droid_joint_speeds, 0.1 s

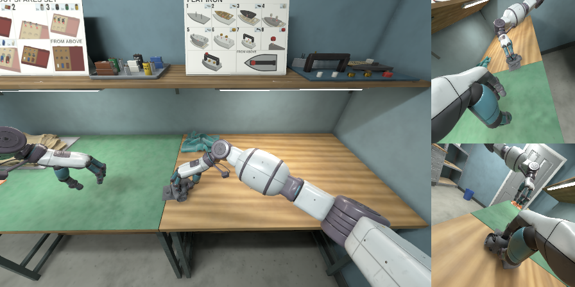R joints 80 23 -64 85 100 -59 -59, 680 141 808, -5 31 -95, -17 93 32, 12, tips 21 44 152, 30 76 154, 6 78 153. L joints 59 80 -36 98 111 -61 -55, 630 487 909, 2 -2 -100, -49 87 -3, 44, tips 21 -26 153, 30 -91 155, 6 -90 155. Torso joints 434. Base. Head 0 37. Camera 223 0 1402, 80 0 -60, 0 -100 0

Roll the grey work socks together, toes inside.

[0.26, -0.01, -0.23, 0.11, -0.24, -0.07, 0.36, 1.00, 0.004, 0.038, -0.016, 0.002, -0.020, -0.006, -0.002, -0.014, -0.001, -0.12, 0.19, 0.03, 0.01, 0.13, 0.18, 0.03, 0.62, 0.000, 0.000, 0.000, 0.000, 0.000, 0.000, 0.000, 0.000, 0.000, -0.003, 0.000, 0.000, 0.00, 0.00, 0.00]
